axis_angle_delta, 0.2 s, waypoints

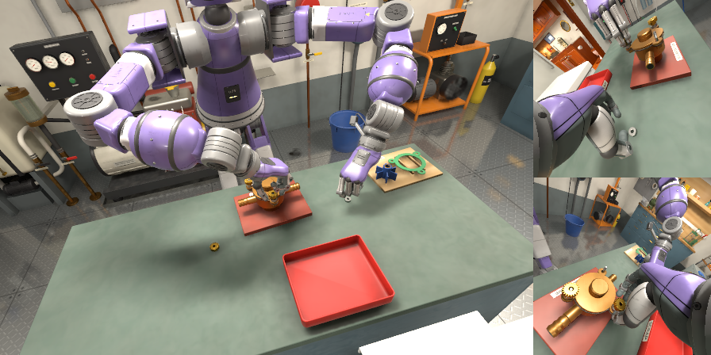R 464 5 116, 0 0 -100, -27 96 0, 28, tips 15 25 124, 24 68 125, 6 69 126, -10 40 66. L 473 225 41, 0 0 -100, -50 87 0, 16, tips 17 -25 106, 17 -69 108, 6 -43 74, -10 -40 66. Base. Camera 952 -94 607, -74 14 -66, 28 95 -12

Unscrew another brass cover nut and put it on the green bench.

right position: 0.0 0.0 0.0; rotation: 0.07 -0.20 0.98 0.4; gripper: 1.9; thumb: 0.0 0.4 0.0; index: 0.0 -0.5 0.0; middle: 0.0 -0.6 -0.1; ring: 0.0 0.0 -0.1
left position: 0.0 0.0 0.0; gripper: 1.5; thumb: 0.1 0.0 0.0; index: 0.1 0.0 0.0; middle: 0.0 0.0 0.0; ring: 0.0 0.0 0.0
base: 0.0 0.0 0.0
